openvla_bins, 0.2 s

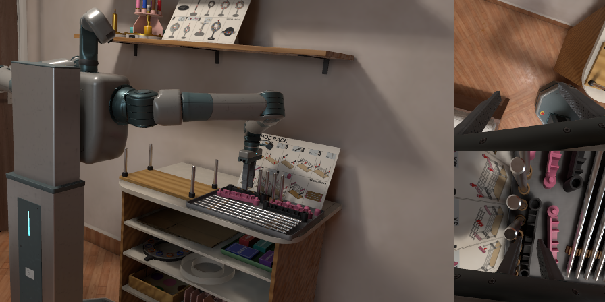R 91 155 1825, -9 97 22, -55 14 -83, 34. L -730 -166 2012, -9 97 22, 99 11 -11, 128. Base. Camera 602, 8 -97 -22

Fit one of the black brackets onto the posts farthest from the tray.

127 136 130 128 128 128 62 128 128 128 128 128 128 255 128 128 128
